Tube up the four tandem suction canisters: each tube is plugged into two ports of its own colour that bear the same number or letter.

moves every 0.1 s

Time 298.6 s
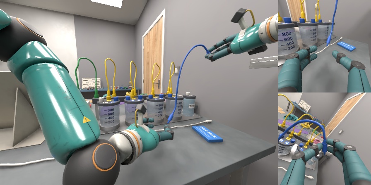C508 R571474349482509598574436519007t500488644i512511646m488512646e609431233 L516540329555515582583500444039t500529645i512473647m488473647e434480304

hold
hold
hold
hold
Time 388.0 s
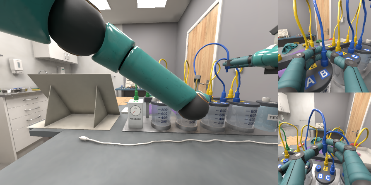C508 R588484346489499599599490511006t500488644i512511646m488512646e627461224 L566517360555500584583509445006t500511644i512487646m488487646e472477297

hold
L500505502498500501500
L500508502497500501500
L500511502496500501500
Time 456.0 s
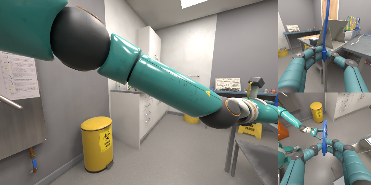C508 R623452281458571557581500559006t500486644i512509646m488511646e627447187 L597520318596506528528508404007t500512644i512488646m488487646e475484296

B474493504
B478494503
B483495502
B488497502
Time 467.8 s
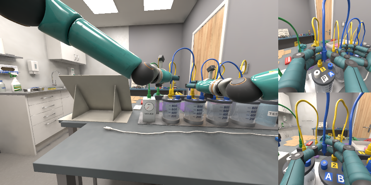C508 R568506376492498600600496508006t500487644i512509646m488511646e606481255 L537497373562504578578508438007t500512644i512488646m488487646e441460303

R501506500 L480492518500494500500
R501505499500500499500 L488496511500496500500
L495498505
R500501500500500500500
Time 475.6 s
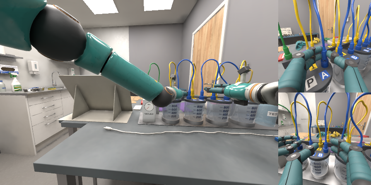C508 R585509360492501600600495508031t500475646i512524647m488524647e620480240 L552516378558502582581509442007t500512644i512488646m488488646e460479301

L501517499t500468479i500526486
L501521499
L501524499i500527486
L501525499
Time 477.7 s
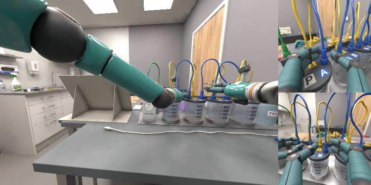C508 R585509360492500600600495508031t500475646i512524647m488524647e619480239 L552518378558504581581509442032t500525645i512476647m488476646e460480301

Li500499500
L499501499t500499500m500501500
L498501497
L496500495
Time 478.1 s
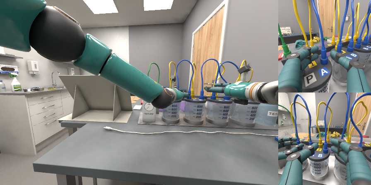C508 R585509360492500600600495508031t500475646i512524647m488524647e619480239 L551518377558504581581509442031t500525645i512476646m488476646e459479301

L492499490
L488497486499500499500
L484497484492500497500e481483504
L480498485485499494500
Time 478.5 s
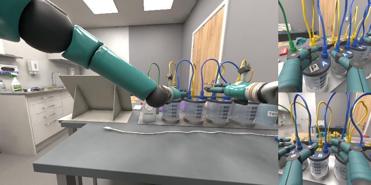C508 R585509360492500600600495508031t500475646i512524647m488524647e619480239 L546516371558508581581502441031t500525645i512476646m488477646e453474302

L478499486481498492500
L476501486478498492500
L475499486477497491500
L475499486476495490500
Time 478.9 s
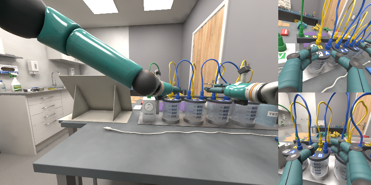C508 R585509360492500600600495508031t500475646i512524647m488524647e619480239 L535516364557526578582472449031t500525645i512476646m488477646e440466303

L474500487475494489500
L474499487475493489500
L473500487475491488500
L473500487475490488500
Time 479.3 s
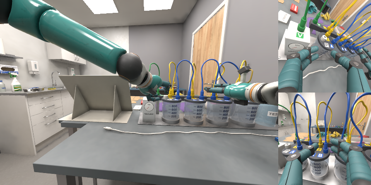C508 R585509360492500600600495508031t500475646i512524647m488524647e619480239 L523516358555544571578443475031t500525645i512476646m488477646e427459302

L474501488475488487500
L476501489476487487500
L477502491476486487500
L478502492477484487500
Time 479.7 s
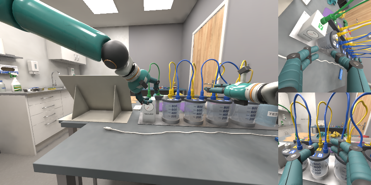C508 R585510360492500600600495508031t500475646i512524647m488524647e619480239 L512517354552558563565426515031t500525645i512476646m488477646e417455299

L480503493478483487500
L482504495478482488500
L483504496478481488500
L484504497479480488500
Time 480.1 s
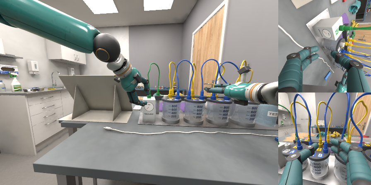C508 R585510360492500600600495508031t500475646i512524647m488524647e619480239 L504518351548568555541427555031t500525645i512476646m488477646e410454296

L485505498480480488500
L486505499480479489500
L487505500480478489500
L489505500480477489500
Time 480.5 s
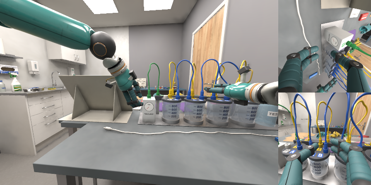C508 R585510360492501600600495508031t500475646i512524647m488524647e619480239 L498521350544576548506444583031t500525645i512476646m488477646e407456295

L489506501480477490500
L490506502481477491500e500501500
L490506503481476491500e501500501
L490506503481475491500
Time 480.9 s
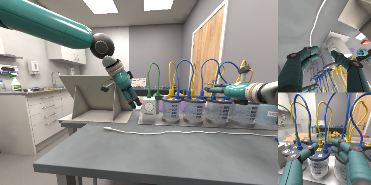C508 R585510360492501600600495508031t500475646i512524647m488524647e619480239 L494523351540583539467473590031t500525645i512476646m488477646e406456295

L489507503482475492500
L490504503483475492500
L490506503482474493500
L490507503482474494500
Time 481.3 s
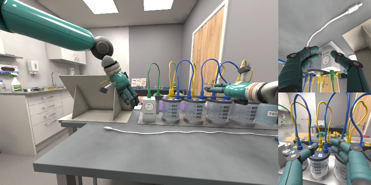C508 R585509360492501600600495508031t500475646i512524647m488524647e620480239 L489526352536588530432502574031t500525645i512476646m488477646e406458296

L489506503483474494500
L489506503484473495500e502499500
L488506503485472496500
L489505502485472497500
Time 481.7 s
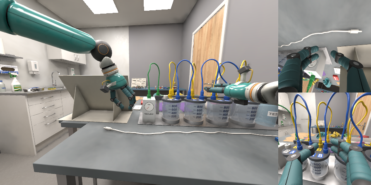C508 R585509360492500600600495508031t500475646i512524647m488524647e619480239 L484529353532592523410522537031t500525645i512476646m488477646e407459296

L488507502485472498500
L487505503486472499500
L486505503487471500500e505497502
L487505503488470501500e507496502
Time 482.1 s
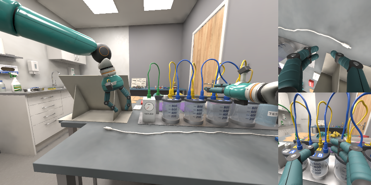C508 R585509360492501600600495508031t500475646i512524647m488524647e619480239 L478531354526596515404527490031t500525645i512476646m488477646e409459297

L487505503489470502500e508497502
L487504503490470504500
L487506502490470504500
L487506502491470504500
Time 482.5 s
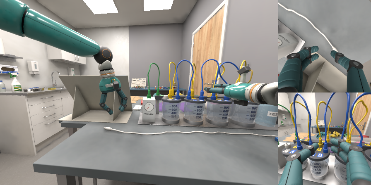C508 R585510360492501600600495508031t500475646i512524647m488524647e619480239 L472534355516598509418518445031t500525645i512476646m488477646e412459298

L487505502493471505500
L488504502494472505500
L489505502495473505500e510497503
L489506502495474505500e511498503
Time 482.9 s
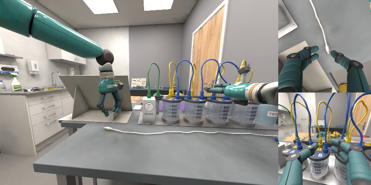C508 R585510360492501600600495508031t500475646i512524647m488524647e619480239 L466536356505600504448506415031t500525645i512476646m488477646e416458299

L489507503495476505500e510501503
L491508502496478504500
L495512501498487503500
L498512500
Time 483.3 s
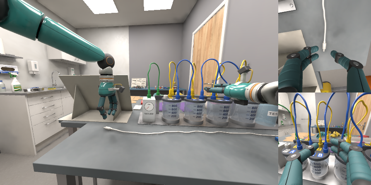C508 R585509360492501600600495508031t500475646i512524647m488524647e619480239 L463540357500600500471500404031t500525645i512476646m488477646e419459300

L500511500500499500500
L500508500
hold
hold
hold
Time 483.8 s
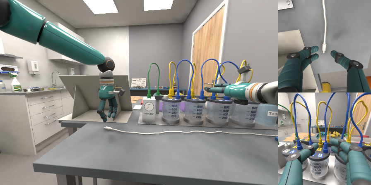C508 R585509360492501600600495508031t500475646i512524647m488524647e619480239 L463543356500600500472500404031t500525645i512476646m488477646e420461301

L500506500500501500500t500495500i500505500m500504500
L501513501
L502520502500501500500m500504500
L502524502500502500500t500493498i500505499m500505499
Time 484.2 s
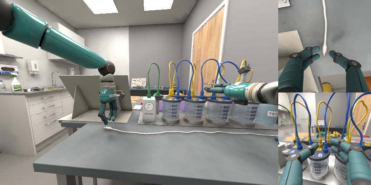C508 R585509360492501600600495508031t500475646i512524647m488524647e619480239 L463548357500600500471500404023t500520645i512480646m488480646e421464302

L502522501t500499500i500501500m500501500
L501518501
L500513500m500499501
L499511500
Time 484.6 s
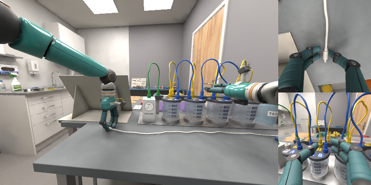C508 R585509360492501600600495508031t500475646i512524647m488524647e619480239 L464556357500600500469500405020t500519645i512482646m488482646e422470302

Lt500501500
L499506500t500496501i500503501m500503501
Lm500504501
Lt500495500i500504500
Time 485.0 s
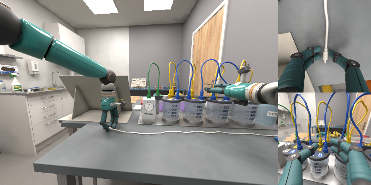C508 R585510360492501600600495508031t500475646i512524647m488524647e619480240 L464556358500600500469500405018t500519646i512484647m488484647e422470303

Lt500494499i500505500m500505500
Lt500493499i500505500m500506500
Li500505500
Lt500501500i500505500m500499500
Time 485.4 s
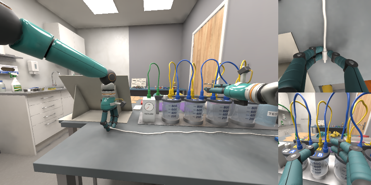C508 R585510360492501600600495508031t500475646i512524647m488524647e619480240 L464556358500600500469500405010t500515646i512489647m488487647e423470303

Lt500494497i500504498m500504498
Lt500483493i500511495m500513495
Lt500473486i500518491m500521491
Lt500471484i500521489m500522489
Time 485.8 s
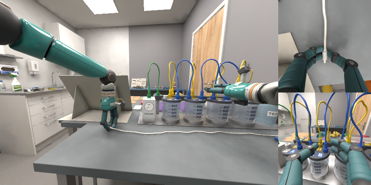C508 R585510360492501600600495508031t500475646i512524647m488524647e619480240 L464556358500600500469500405007t500514645i512490646m488488646e423470303

L499506499
hold
Lm500522490
hold
Rt500496500i500503500m500504500
R498501500499499500500 L499503499
R494502499i500503500 L499498499e501495499
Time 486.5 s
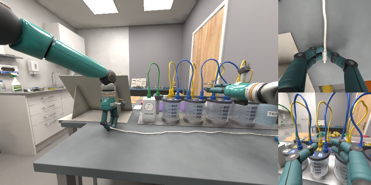C508 R584510360492501600600495508036t500473646i512526647m488526647e619480240 L464556358500600500469500405006t500513645i512490646m488488646e422470303

R488503498498498501500 L499490499
R482504497497497502500 L500480500
R477507495496496502500 L500474499
R474509494495495503500 L500469499
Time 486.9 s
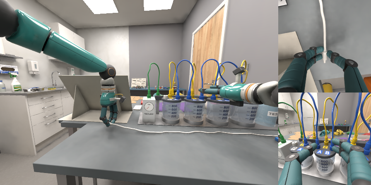C508 R577512358488505599599498512039t500471646i512527647m488528647e619479241 L464549357500600500469500405006t500513645i512490646m488488646e421465302

R472509494495494503500 L500465500501501500500
R471509494495494503500 L500462501502501500500e494477494
R472509494495494503500 L501457501505503498500e490473492
R475508495496495502500 L502450502509505497500e483470487
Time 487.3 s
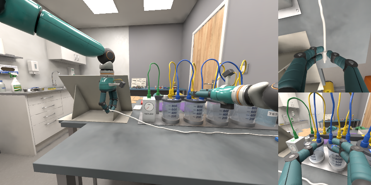C508 R564515356479511597598504521039t500471646i512527647m488528647e617479243 L464531358502600504467505406006t500513645i512490646m488488646e418455299

R478507495496496502500 L503446503513505496500e478471484
R480506496497496502500 L503445503515505494500e476473482
R483506497497496502500 L503445503517505493500e475475480
R484505497497497502500 L504441504519505493500
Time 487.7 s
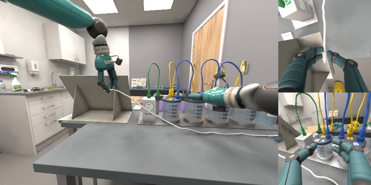C508 R555518354472515595596508527039t500471646i512527647m488528647e615479245 L466507360511596527461529413006t500513645i512490646m488488646e408443291

R484507496497497502500 L504443504518504493500
R485505497498498501500 L505443504518503492500
R486505497498499501500 L505443504519502493500e484485482
R485505497498499501500 L504442504519502493500e486485482
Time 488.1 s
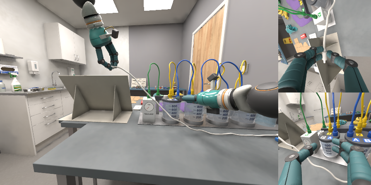C508 R549520352469518593595511529039t500471646i512527647m488528647e613479247 L468481362522582552462556427006t500513645i512490646m488488646e399436283

R486505497 L504442504519501493500
R487505497499499500500 L504443505518500494500
R487504498 L505442505518499494500
R487505497499500500500 L505442504518498493500e497489490
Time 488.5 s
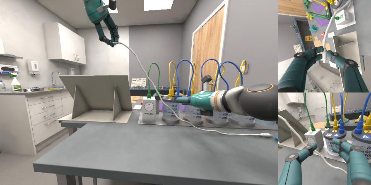C508 R543522351468519593595512530039t500471646i512527647m488528647e611480250 L470454364529562572468578446006t500513645i512490646m488488646e395431277

R487506496 L505442503518498493500
R487505496500501499500 L504442503517498493500
R487506497 L504442502516497492500
R488505497500500499500 L504442501515496491500e504490494
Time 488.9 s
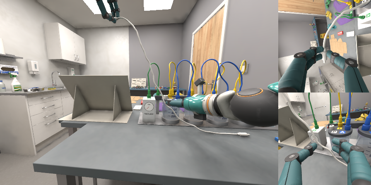C508 R537525350469520593595511529039t500471646i512527647m488528647e608481253 L472428365532538587479592467006t500513645i512490646m488488646e395428274

R488506495500499499500 L504442499514496490500e506489495
R489506494 L503441497514497489500e505491496
R489506495501499500500 L503442496513497488500e507491497
R488506494501498499500 L502441495512496487500e508490496
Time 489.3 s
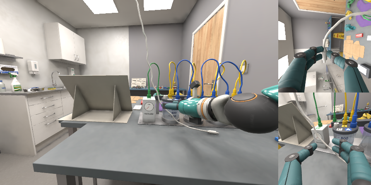C508 R532527348468519593595510531039t500471646i512527647m488528647e606482255 L473401364532514594497599486006t500513645i512490646m488488646e398423272

R489509493500498499500 L502444495511496487500e511490498
R489506494501498499500 L502441493511497487500
R488507492502498499500 L502444493510497487500
R486509491502497499500 L501446494508497488500
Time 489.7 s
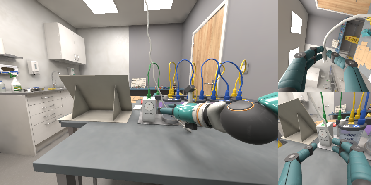C508 R526530344465519592594508534039t500471646i512527647m488528647e604485256 L474375362528494596517599502006t500513645i512490646m488488646e404418272

R484510490502497499500 L501447495507498490500e521486498
R481511488502497498500 L501450496506498492500e523484496
R476514485502496498500 L501454497
R473516484502495497500 L501458499
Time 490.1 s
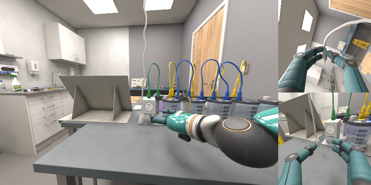C508 R518535339461517591592504539039t500471646i512527647m488528647e600491257 L474353359524483596527596510006t500513645i512490646m488488646e414412271

R477516486502495497500 L500467501
R483510490502497498500 L500473500501500499500
R489506493501498499500 L500482500501500498500
R493504495 L500490499
